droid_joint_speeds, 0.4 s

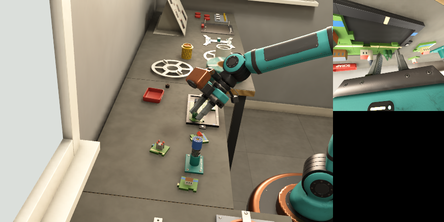R joints 6 -15 134 49 41 -81, 560 62 28, 49 45 -75, -68 74 1, 36. Camera 379 1153 685, 22 -83 -51, -95 -30 7

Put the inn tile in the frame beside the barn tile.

[-0.04, -0.08, -0.08, -0.15, 0.07, 0.23, 0.64]
